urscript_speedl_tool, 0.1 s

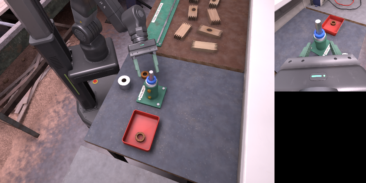R -4 559 440, 20 58 -79, -97 0 -25, 64. Camera 674, -7 85 53, 100 9 0

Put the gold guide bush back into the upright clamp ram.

speedl(in_tool([-0.197, -0.003, -0.031, 0.02, -0.08, 0.02]), a=5)
rq_move(106)
